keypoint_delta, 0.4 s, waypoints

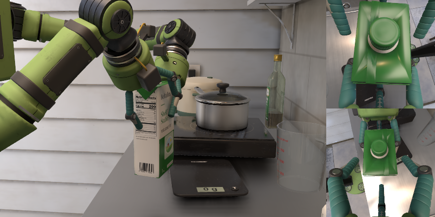R -30 127 678, 24 72 65, 94 -34 3, 102. L -11 165 729, -23 77 -60, -94 -32 -6, 71. Camera 348, 0 20 98, 100 0 0

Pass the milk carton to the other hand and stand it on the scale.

R500506506501499501501498501 L499497501509502500491496498
